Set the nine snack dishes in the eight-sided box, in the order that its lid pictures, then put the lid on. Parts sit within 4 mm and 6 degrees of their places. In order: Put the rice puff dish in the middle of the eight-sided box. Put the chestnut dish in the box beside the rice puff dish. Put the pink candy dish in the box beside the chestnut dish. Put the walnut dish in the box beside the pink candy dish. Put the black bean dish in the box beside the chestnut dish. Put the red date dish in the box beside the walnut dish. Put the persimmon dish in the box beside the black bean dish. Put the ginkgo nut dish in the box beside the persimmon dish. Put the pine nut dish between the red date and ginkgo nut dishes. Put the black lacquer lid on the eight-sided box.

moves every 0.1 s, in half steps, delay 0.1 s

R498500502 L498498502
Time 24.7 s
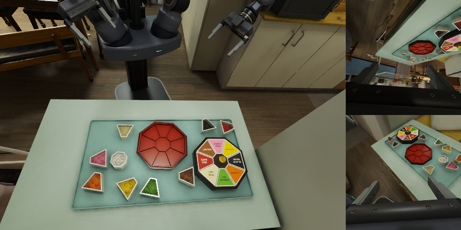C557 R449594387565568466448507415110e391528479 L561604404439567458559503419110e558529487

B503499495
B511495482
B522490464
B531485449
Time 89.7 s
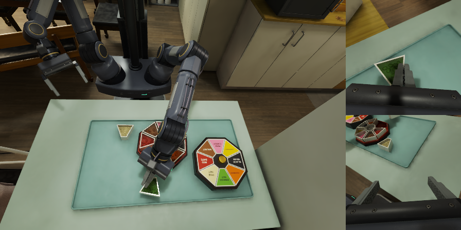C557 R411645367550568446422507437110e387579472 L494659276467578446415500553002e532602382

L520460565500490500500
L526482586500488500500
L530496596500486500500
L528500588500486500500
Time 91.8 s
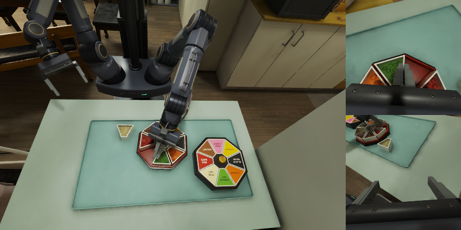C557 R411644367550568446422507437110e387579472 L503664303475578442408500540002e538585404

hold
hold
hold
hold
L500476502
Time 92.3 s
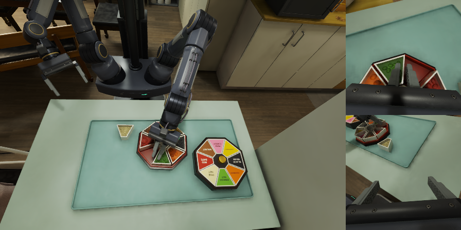C557 R411645367550568446422507437110e387579472 L503665303475578443408500540014e538585404

L498452502
L487444511500510500500
L472458525500522500500
L454476544502538500500
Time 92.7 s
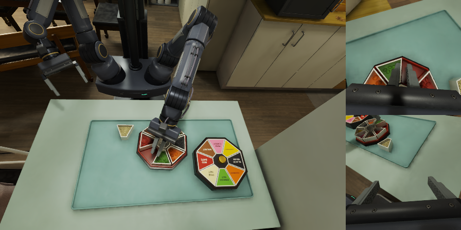C557 R411644367550568446422507437110e387579472 L501656304472578444410500544014e538583407

L435490560502554498500
L424498571502564498500
L418500577502570498500
L415500582502572498500
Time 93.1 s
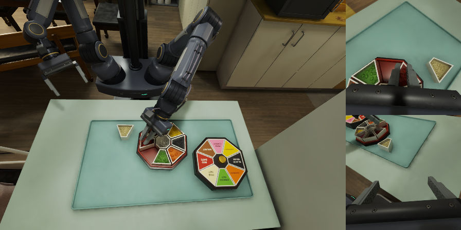C557 R411645367550568446422507437110e387579472 L489654315457579457430500571014e543584409

L419500579502570498500
L426506575502564498500
L437514566502556498500
L456518548502542498500
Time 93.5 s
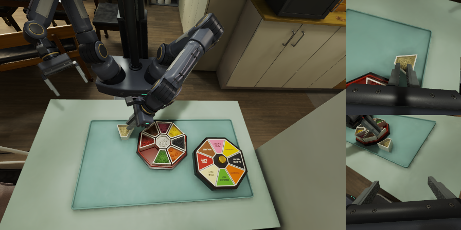C557 R411645367550568446422507437110e387579472 L470655333442581487478500597014e545588405

L471516533500528500500
L487508515500514500500
L495502506
hold
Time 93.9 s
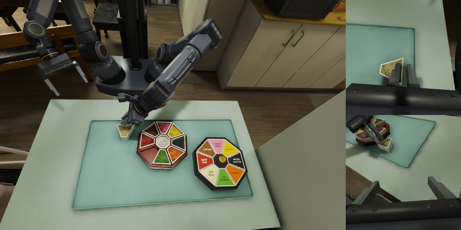C557 R411645367550568446422507437110e387579472 L465658338441581497496500600014e545590400

hold
L502514502
L502530500
L502534500
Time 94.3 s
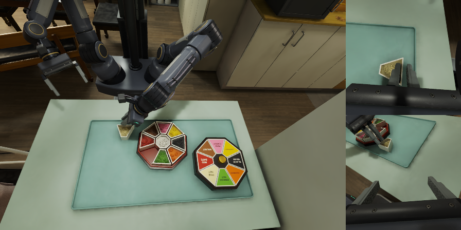C557 R411645367550568446422507437110e387579472 L465660338441581497495500600014e545591400

L500528502
L500518502
L502512502500500500486
hold
